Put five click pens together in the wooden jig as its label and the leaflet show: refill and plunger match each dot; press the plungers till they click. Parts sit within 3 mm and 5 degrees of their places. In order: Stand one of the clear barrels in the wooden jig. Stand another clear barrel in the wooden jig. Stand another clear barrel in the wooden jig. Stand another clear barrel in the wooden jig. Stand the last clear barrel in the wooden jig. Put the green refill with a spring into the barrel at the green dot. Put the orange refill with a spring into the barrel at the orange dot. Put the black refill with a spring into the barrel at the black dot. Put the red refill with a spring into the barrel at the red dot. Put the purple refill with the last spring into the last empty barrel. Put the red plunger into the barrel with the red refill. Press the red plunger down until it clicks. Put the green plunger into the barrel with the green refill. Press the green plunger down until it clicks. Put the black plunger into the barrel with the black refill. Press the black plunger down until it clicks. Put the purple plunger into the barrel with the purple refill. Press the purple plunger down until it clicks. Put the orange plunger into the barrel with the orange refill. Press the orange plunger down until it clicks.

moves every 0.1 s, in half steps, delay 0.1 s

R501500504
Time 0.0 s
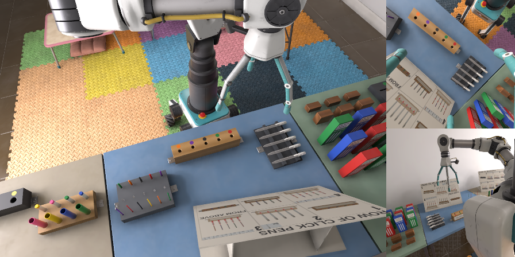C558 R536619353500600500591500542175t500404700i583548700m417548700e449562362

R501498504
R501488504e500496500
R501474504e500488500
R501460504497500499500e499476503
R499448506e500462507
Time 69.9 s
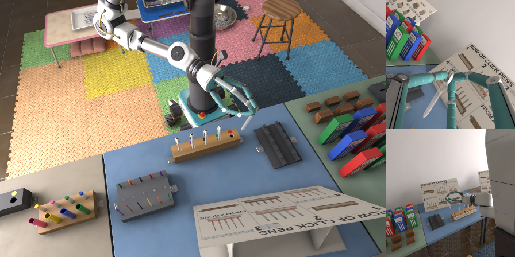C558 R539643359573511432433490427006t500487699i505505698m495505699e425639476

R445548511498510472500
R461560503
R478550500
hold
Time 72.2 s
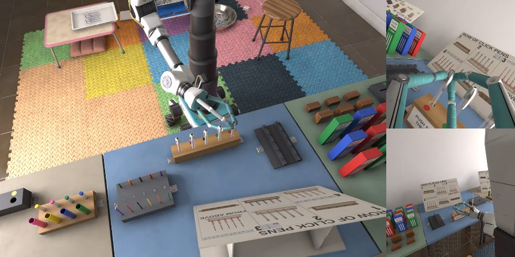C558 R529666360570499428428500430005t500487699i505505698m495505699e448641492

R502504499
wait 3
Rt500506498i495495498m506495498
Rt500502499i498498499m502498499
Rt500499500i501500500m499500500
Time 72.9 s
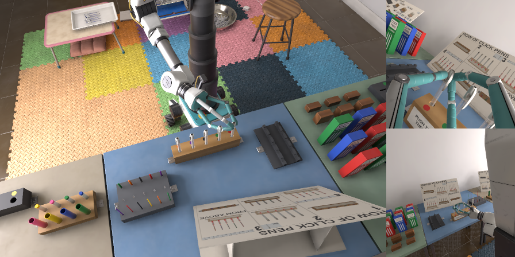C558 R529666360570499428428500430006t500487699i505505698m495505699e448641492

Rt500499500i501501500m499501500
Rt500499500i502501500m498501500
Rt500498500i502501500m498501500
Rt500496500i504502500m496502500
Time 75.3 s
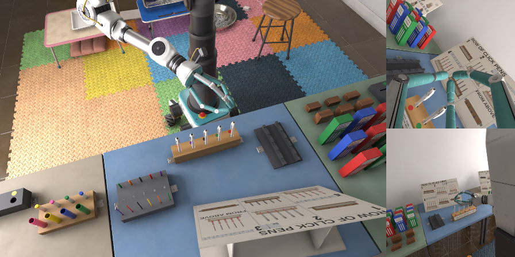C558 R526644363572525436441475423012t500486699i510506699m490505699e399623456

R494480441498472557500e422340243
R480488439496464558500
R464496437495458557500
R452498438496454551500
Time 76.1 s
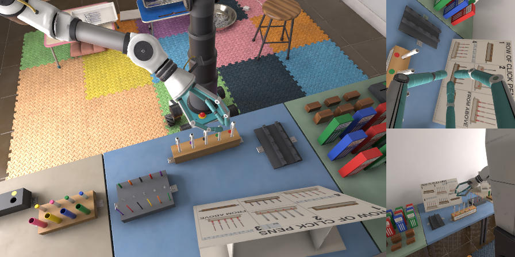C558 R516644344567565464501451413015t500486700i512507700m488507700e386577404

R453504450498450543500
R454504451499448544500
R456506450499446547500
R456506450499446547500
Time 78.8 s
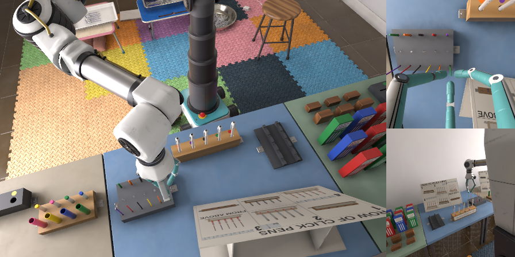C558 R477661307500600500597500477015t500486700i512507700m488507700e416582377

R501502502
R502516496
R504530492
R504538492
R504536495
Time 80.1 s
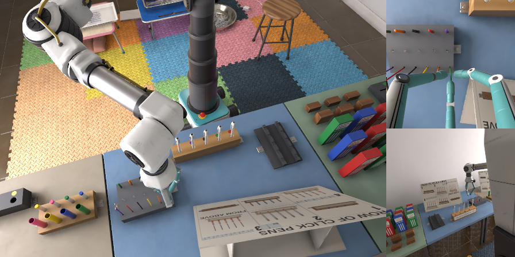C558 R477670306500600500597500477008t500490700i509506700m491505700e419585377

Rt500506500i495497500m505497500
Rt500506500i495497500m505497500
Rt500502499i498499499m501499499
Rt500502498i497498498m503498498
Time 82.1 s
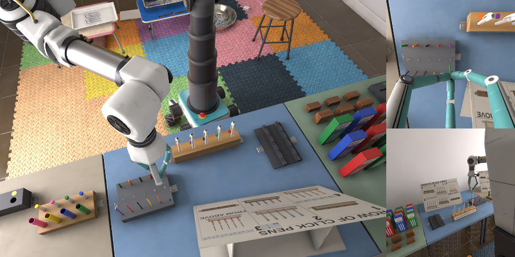C558 R472654315500600500597499477000t500494699i506503699m494504699e408577381

hold
R501502502501500502500
hold
Rt500501500i497499499m503498499
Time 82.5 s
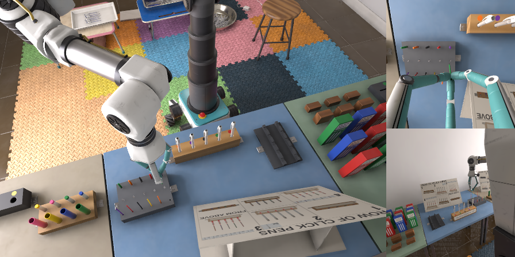C558 R472654315500600500597500477000t500494699i506503699m494504699e408577381

hold
R502504503
R505512507
R506522505
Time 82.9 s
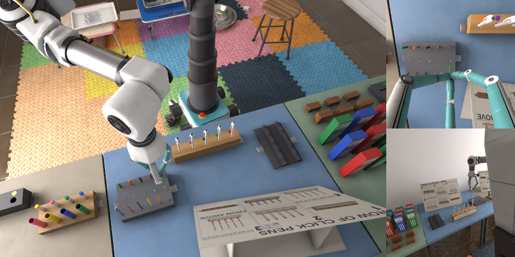C558 R472655315500600500597500477000t500494699i506504699m494503699e409578381

R505524507
R502524503
R501522502
R501522502
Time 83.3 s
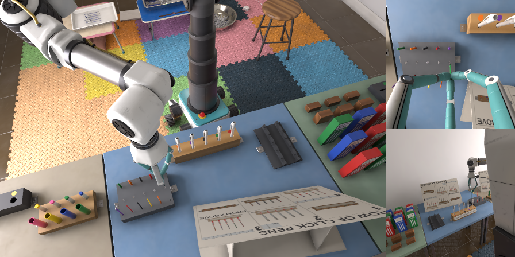C558 R473659315500600500597500477000t500494699i506504699m494503699e409579381

R501522502
R499520503
R499516503
R499510503
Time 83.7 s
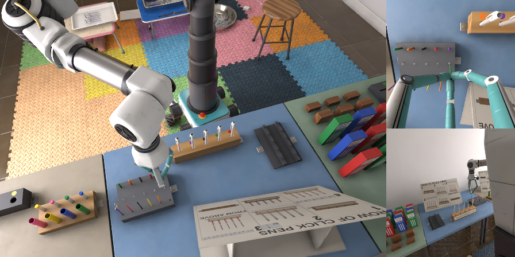C558 R473662315500600501597500477000t500494699i506504699m494503699e410580381

hold
R502502503
hold
hold
hold
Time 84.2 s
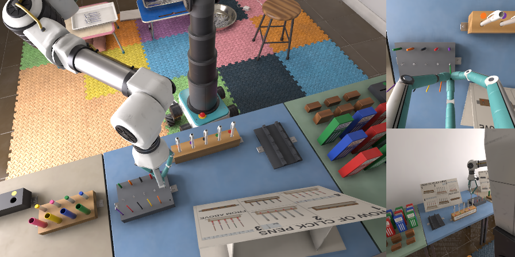C558 R473663315500600500597500477000t500494699i506504699m494503699e410581381

hold
hold
hold
hold
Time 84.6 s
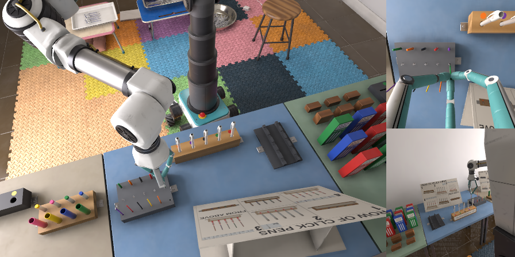C558 R473663315500600500597500477000t500494699i506504699m494503699e410581381

hold
hold
hold
R501506502
R501512502
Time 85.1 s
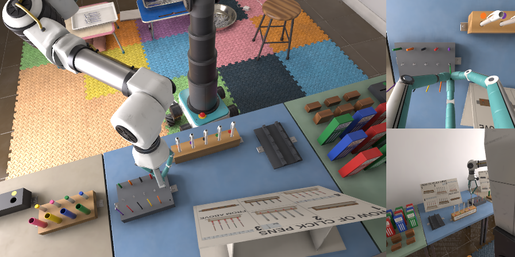C558 R473663315500600500597500477000t500494699i506504699m494503699e410581381

R501516502
R499516503
R501514504
R501512504
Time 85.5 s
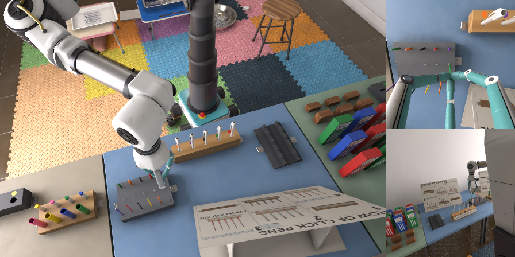C558 R473665315500600500597500477000t500494699i506504699m494503699e410582381

R501510504
hold
R501504502
hold
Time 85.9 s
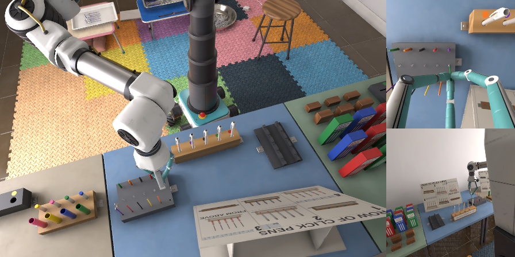C558 R473666315500600500597500477000t500494699i506504699m494503699e410582381

hold
R501492502i498498499m503499499
R501484502
R501476502
R499474503
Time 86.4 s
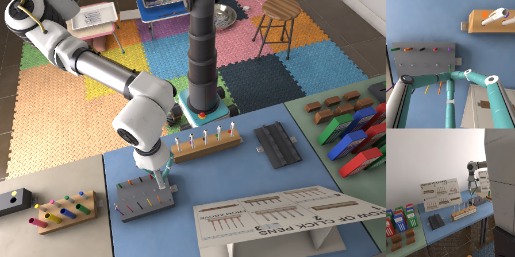C558 R473664315500600500597500477000t500494699i506503699m494503699e410581381

R501474502
R502476499
R504482492
R505490489
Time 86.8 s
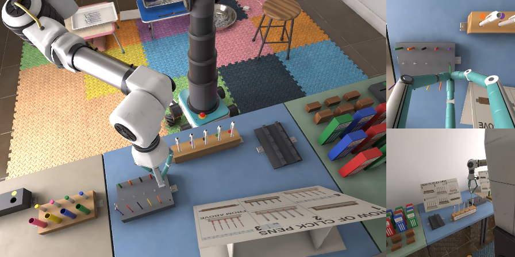C558 R473660315500600500597500477000t500494699i506503699m494503699e410580381

hold
hold
R503500501
hold
hold
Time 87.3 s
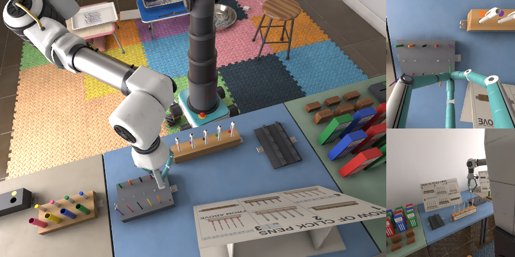C558 R474660313500600500597500477000t500494699i506503699m494503699e411580380

hold
R497496507
R495494511
R492490513
R495492513
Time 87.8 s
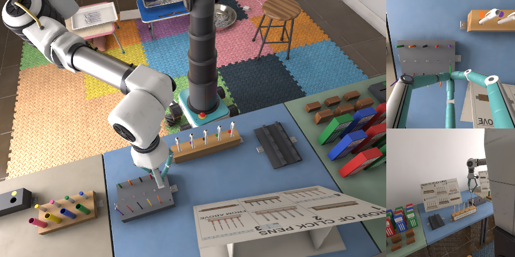C558 R473659314500600500597500477000t500494699i506503699m494503699e410580381

R495500511e489484502
R497510507
R499518503
R501522502
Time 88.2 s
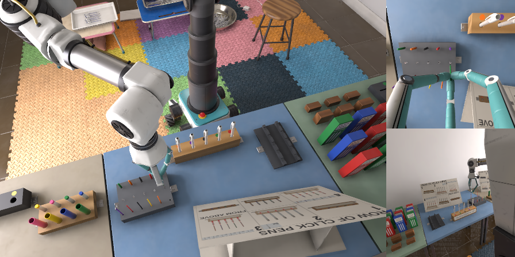C558 R472659315500600500597500476000t500494699i506503699m494503699e409579381

R502522503
R502520503
R499518503
R499516503
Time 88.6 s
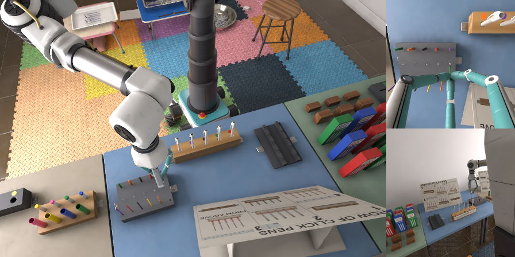C558 R472663315500600500597500477000t500494699i506503699m494503699e409580381

hold
hold
hold
Ri497500499
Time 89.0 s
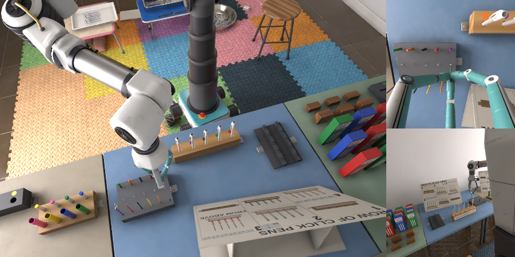C558 R472664315500600500597500477000t500494699i506503699m494503699e409580381

hold
hold
hold
hold
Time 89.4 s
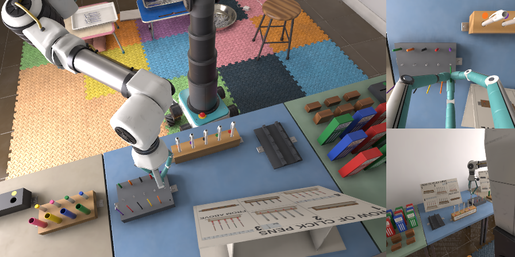C558 R472664315500600500597500477000t500494699i506503699m494503699e409580381

hold
R501494502
R501486502
R503478501
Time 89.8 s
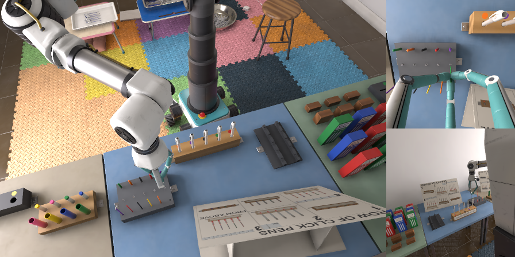C558 R472663315500600500597500477000t500494699i506503699m494503699e409580381

R502478499
R503484493
R503492491
R504498492
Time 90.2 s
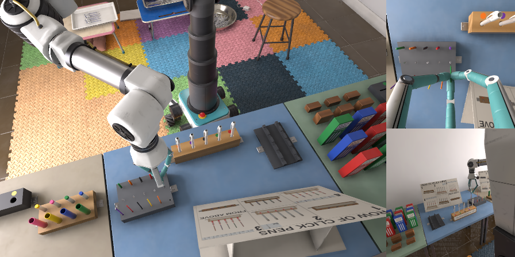C558 R473660314500600500597500477000t500494699i506503699m494503699e410579381

hold
hold
hold
R500500507
R497500514
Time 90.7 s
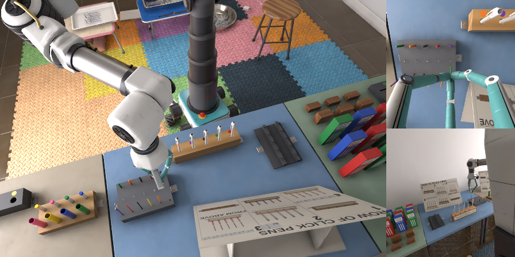C558 R473660314500600500597500477000t500494699i506503699m494503699e410579380

R496502515
R495504513
hold
hold
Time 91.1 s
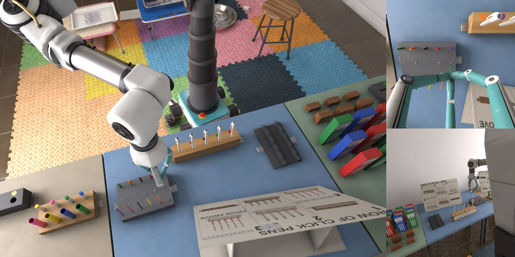C558 R472660315500600500597500477000t500494699i506503699m494503699e409579381

hold
R502500503
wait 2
R501502504
R501504504m502498499
R501506504
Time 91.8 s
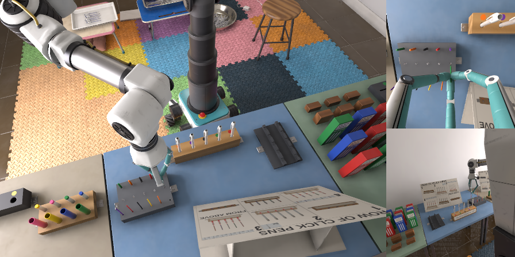C558 R472660316500600500597500477000t500494699i506503699m494503699e409579381

hold
hold
hold
R499496503
R498494501
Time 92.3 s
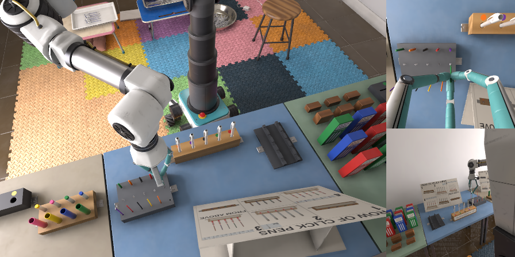C558 R472661316500600500597500477000t500494699i506503699m494503699e409579381

R498496501
R501502502
R501504502
hold
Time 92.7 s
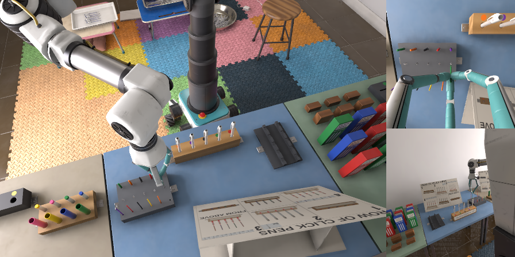C558 R472660316500600500597500477000t500494699i506503699m494503699e408579382

hold
hold
R499504503
R499510503
R499514503
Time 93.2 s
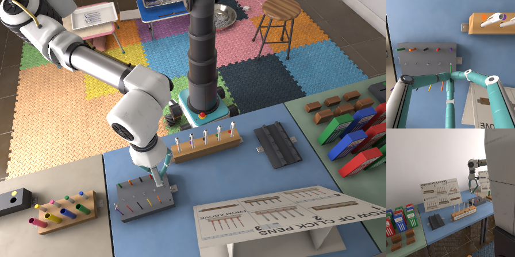C558 R472661316500600500597500477000t500494699i506503699m494503699e409579381

R502516503
R501516502
R499516503i498499500m504499499
R499514503
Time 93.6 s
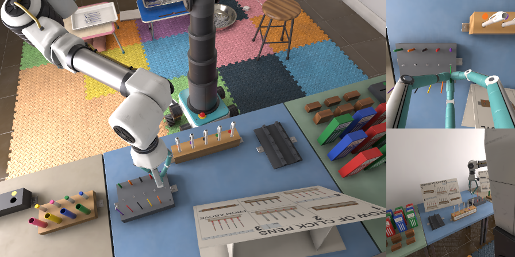C558 R472664315500600500597500477000t500494699i506504699m494503699e409580382

hold
hold
hold
R501494502m502500499
R501488502
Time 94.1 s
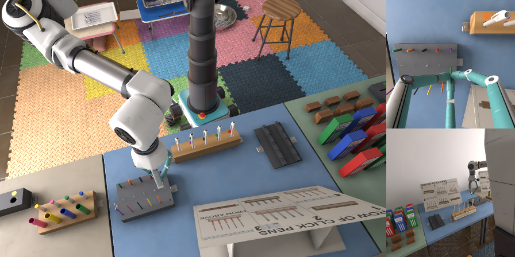C558 R472665316500600500597500477000t500494699i507504700m495503699e409581382

R502482499
R502484499i497498499
R502488499
hold
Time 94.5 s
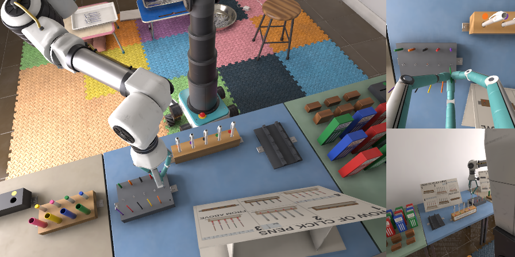C558 R472662315500600500597500477000t500494699i507504700m495503699e409580381

Rm501499500
hold
Ri497498498
Rm502500499
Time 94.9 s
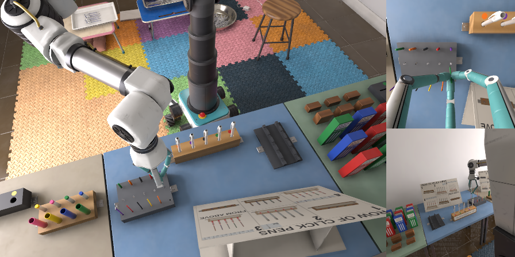C558 R472662315500600500597500477001t500494699i507504700m494503699e409580381

R502498503
R505496507i497498499
R505498507
R503506505
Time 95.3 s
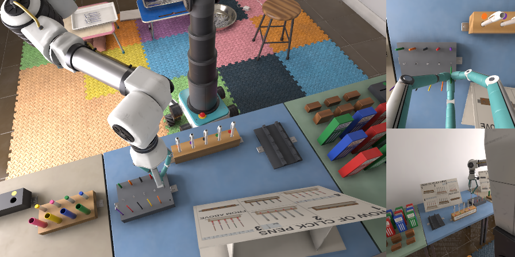C558 R472661315500600500597500477001t500494699i507504699m495503699e409580381

R502516503
R502522503
R502520503
hold
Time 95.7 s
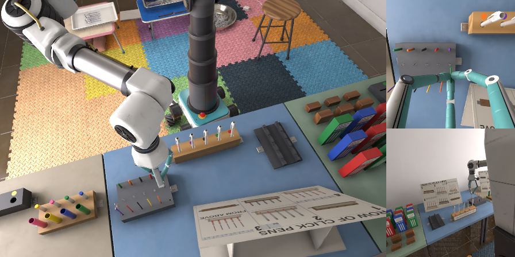C558 R473664316500600500597500477001t500494699i507504699m495503699e409581381

hold
hold
hold
R499494503
R499488503
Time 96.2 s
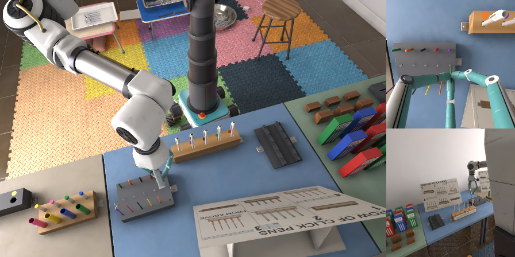C558 R473664316500600500597500477001t500494699i507504699m495503699e409581381

R497486502
R495490503
R495498503
R497504502
